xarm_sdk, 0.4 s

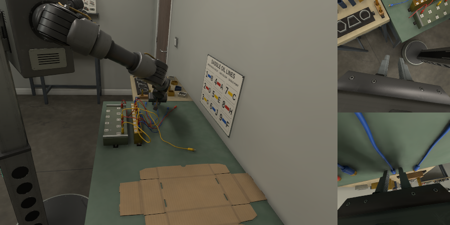R 671 -42 916, 39 59 -71, -83 55 0, 27. L 439 326 1186, 14 -38 -91, -94 -34 0, 25. Base. Camera -172 -1029 1496, 63 64 -44, 74 -67 9
right.set_servo_cartesian([671.0, -41.5, 915.6, 179.9, 44.8, -123.6])
right.set_gripper_position(207)
left.set_servo_cartesian([438.7, 326.0, 1185.8, -179.9, -24.0, -70.1])
left.set_gripper_position(196)
base.move(0.0, 0.0, 0.0)

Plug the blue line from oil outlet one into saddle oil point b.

right.set_servo_cartesian([671.2, -41.4, 914.4, 179.8, 44.7, -123.7])
right.set_gripper_position(0)
left.set_servo_cartesian([439.7, 326.0, 1185.7, -179.9, -24.0, -70.0])
base.move(0.1, 0.0, 0.0)
